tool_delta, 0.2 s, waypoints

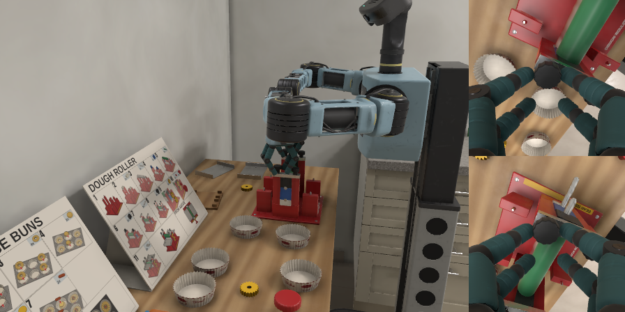R 177 430 1323, 0 100 0, 99 0 16, 24, tips 18 -20 131, 19 20 131, -19 19 131, -19 -21 131. L 131 431 1157, 0 100 0, 99 0 16, 24, tips 19 20 131, 19 -20 131, -19 -20 131, -19 20 131. Base. Camera 612, -1 32 95, 100 2 0

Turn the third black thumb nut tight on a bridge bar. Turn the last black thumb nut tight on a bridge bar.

R501500499501499499495t500502499i500497499m500497499r500502500 L500500499500500499495t500498499i500503499m500503499r500497499 B500500500
